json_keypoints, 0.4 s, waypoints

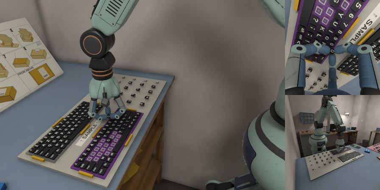R 477 57 31, 1 0 -100, 100 2 1, 13, tips 0 -15 132, 12 6 133, -13 7 132. Base. Camera 180 513 435, 31 -80 -52, -94 -35 -2
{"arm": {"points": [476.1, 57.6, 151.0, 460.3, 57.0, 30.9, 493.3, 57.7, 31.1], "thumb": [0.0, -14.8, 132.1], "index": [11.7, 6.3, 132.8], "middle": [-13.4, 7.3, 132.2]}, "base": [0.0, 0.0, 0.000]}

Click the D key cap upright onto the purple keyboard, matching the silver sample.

{"arm": {"points": [442.1, 153.9, 150.4, 432.3, 154.3, 30.4, 452.3, 154.9, 30.5], "thumb": [0.0, -12.5, 130.6], "index": [5.8, 4.2, 128.9], "middle": [-7.9, 4.7, 128.5]}}
